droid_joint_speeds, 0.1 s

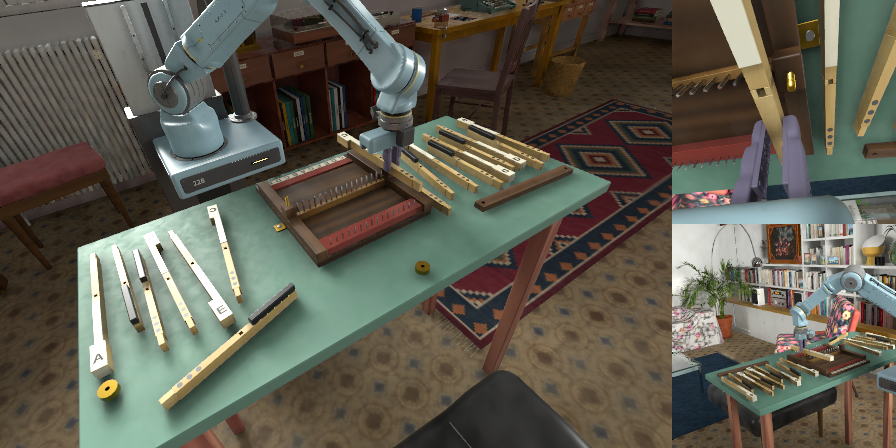R joints -46 49 -24 82 5 63 0, 566 316 88, -1 -1 -100, 1 100 -1, 11. Torso joints 518. Base. Camera 1092 -131 479, -68 37 -63, 53 84 -8

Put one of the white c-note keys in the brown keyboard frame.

[0.00, 0.00, 0.00, 0.00, 0.00, 0.00, 0.00, 1.00, 0.000, 0.000, 0.000, 0.00]
